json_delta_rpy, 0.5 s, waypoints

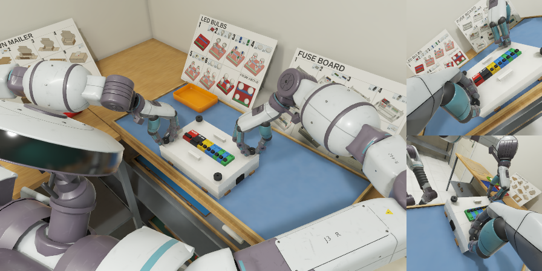R 701 -142 94, 0 -2 -100, -31 95 -2, 15, tips 21 40 153, 34 74 154, 9 76 153. L 633 142 95, 0 3 -100, -92 39 1, 14, tips 21 -40 153, 33 -76 155, 8 -73 154. Camera -44 -398 824, 66 38 -65, 46 -89 -6

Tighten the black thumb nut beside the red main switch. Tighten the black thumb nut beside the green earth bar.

{"right": {"position": {"x": 1.3, "y": 1.0, "z": 0.0}, "rotation": {"roll": 1.0, "pitch": -0.3, "yaw": -46.8}, "grip": 0.00, "thumb": {"thumb_x": 1.0, "thumb_y": 14.7, "thumb_z": -4.6}, "index": {"index_x": -1.8, "index_y": -5.6, "index_z": -1.6}, "middle": {"middle_x": -0.4, "middle_y": -5.9, "middle_z": -2.0}}, "left": {"position": {"x": 0.4, "y": -0.7, "z": -0.1}, "rotation": {"roll": -1.0, "pitch": 0.2, "yaw": -39.6}, "grip": 0.00, "thumb": {"thumb_x": 1.9, "thumb_y": -15.6, "thumb_z": -5.0}, "index": {"index_x": -1.2, "index_y": 8.3, "index_z": -2.5}, "middle": {"middle_x": 0.0, "middle_y": 4.6, "middle_z": -1.9}}}
